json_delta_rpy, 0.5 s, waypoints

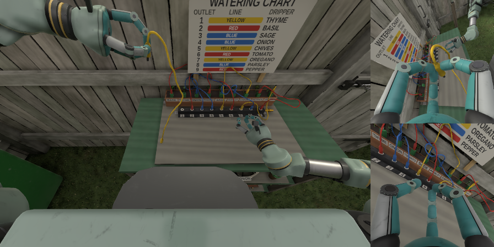R 480 -300 160, 97 9 -22, 10 -100 0, 17, tips 0 -34 146, 8 4 147, -6 3 146. L 448 89 499, 21 -91 -35, -97 -24 4, 7, tips 0 25 131, 5 1 132, -5 1 132. Base. Head 0 53. Camera 99 0 632, 60 0 -80, 0 -100 0

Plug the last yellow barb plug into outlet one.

{"right": {"position": {"x": -0.1, "y": -0.1, "z": 0.0}, "grip": 0.11, "thumb": {"thumb_x": 0.0, "thumb_y": -0.7, "thumb_z": -0.3}, "index": {"index_x": -1.0, "index_y": 0.3, "index_z": -0.4}, "middle": {"middle_x": 1.0, "middle_y": -0.3, "middle_z": -0.5}}, "left": {"position": {"x": 0.0, "y": -0.2, "z": -0.1}, "grip": 0.12, "thumb": {"thumb_x": 0.0, "thumb_y": -7.6, "thumb_z": -3.4}, "index": {"index_x": -19.0, "index_y": 7.0, "index_z": -18.0}, "middle": {"middle_x": 19.0, "middle_y": 6.9, "middle_z": -17.0}}, "base": {"forward": 0.0, "left": 0.1, "turn_left": 0.0}, "head": {"pan": 0.1, "tilt": 0.0}}
